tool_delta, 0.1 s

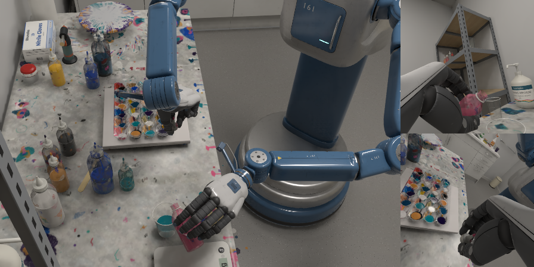R -55 985 949, 0 100 0, 31 0 95, 16, tips 20 48 176, 34 84 177, 7 86 178, -14 61 79, -31 59 72. L -11 1037 640, -73 53 -43, 15 74 66, 43, tips 22 -33 176, 31 -97 179, 6 -98 178, -18 -97 173, -39 -92 155. Camera 1180, 2 73 68, 100 -3 0

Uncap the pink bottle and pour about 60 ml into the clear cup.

R500500500500500500485t503539484i497481493m500480491r500500500l501500500 L497499506504492511485t503457486i499525493m500513496r501504499l500499500
